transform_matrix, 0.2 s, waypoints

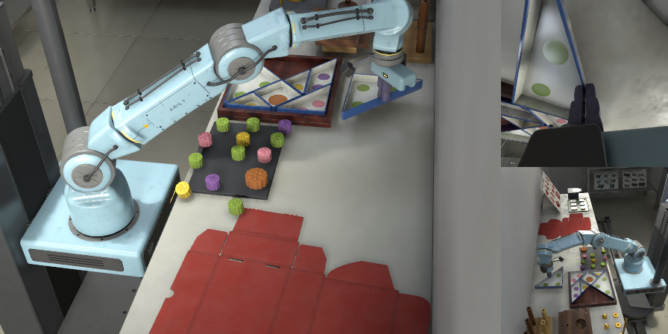R 682 236 65, -1 0 -100, 66 -75 0, 2. Camera 694 -1077 942, -19 75 -64, 98 20 -6
matrix: 0.752 0.659 -0.007 0.682 0.659 -0.752 -0.002 0.236 -0.007 -0.003 -1.000 0.065; gripper: 0.002

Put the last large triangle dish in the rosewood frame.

matrix: 0.632 0.775 -0.006 0.664 0.775 -0.632 -0.003 0.251 -0.006 -0.003 -1.000 0.094; gripper: 0.000
